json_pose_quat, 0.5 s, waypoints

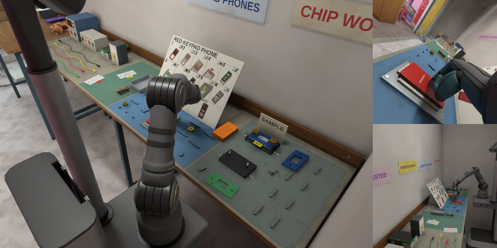R 372 364 39, -11 23 -97, 0 97 23, 0, tips 18 37 68, 14 41 105, 5 37 63. Base. Camera -170 -341 704, 54 55 -63, 72 -69 1
{"arm": {"position": [0.372, 0.364, 0.039], "rotation": [0.052, 0.008, -0.992, -0.114], "gripper": 0.000, "thumb": [0.018, 0.037, 0.068], "index": [0.014, 0.041, 0.105], "middle": [0.005, 0.037, 0.063]}, "base": [0.000, 0.000, 0.000]}

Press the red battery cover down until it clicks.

{"arm": {"position": [0.369, 0.363, 0.023], "rotation": [0.051, 0.006, -0.991, -0.120], "thumb": [0.018, 0.037, 0.067], "index": [0.014, 0.040, 0.105], "middle": [0.005, 0.036, 0.063]}}
